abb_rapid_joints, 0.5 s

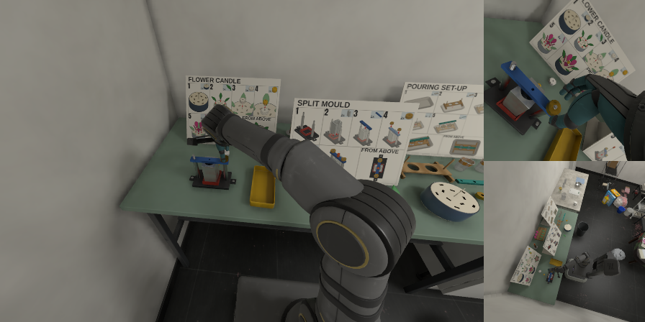R joints -12 13 31 88 -35 55 51, 475 265 144, 0 0 -100, 100 5 0, 44, tips 12 11 104, 21 68 105, 5 68 105. Torso joints 426. Base. Camera 21 166 553, 72 6 -69, 9 -100 0
MoveAbsJ [-11.8,12.5,30.9,88.1,-34.9,54.6,51.4], vmax, fine, tool0;
g_MoveTo 44.0;
Set_thumb [11.7,11.2,104.1];
Set_index [20.8,67.9,104.9];
Set_middle [5.1,67.6,104.9];
Set_torso [426.5];
Set_base [0.0,0.0,0.0];

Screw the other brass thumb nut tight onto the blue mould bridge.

MoveAbsJ [-10.4,10.7,30.9,89.2,-33.2,53.4,49.2], vmax, fine, tool0;
g_MoveTo 46.0;
Set_thumb [12.7,8.4,104.1];
Set_index [20.1,70.1,105.3];
Set_middle [5.1,70.3,104.9];
Set_base [-0.1,0.2,0.0];
